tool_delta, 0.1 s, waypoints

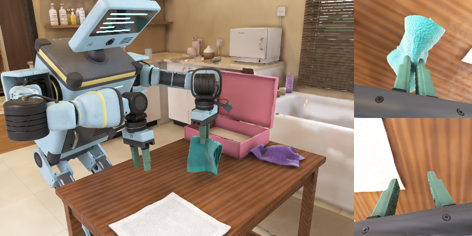R -127 448 880, 9 99 -11, -68 14 72, 46. L 89 416 1006, 0 100 1, -57 0 -82, 9. Base. Camera 1287, -1 31 95, 100 3 0

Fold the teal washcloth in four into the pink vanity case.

R499500500500500500500 L500496495500500496496 B500501500
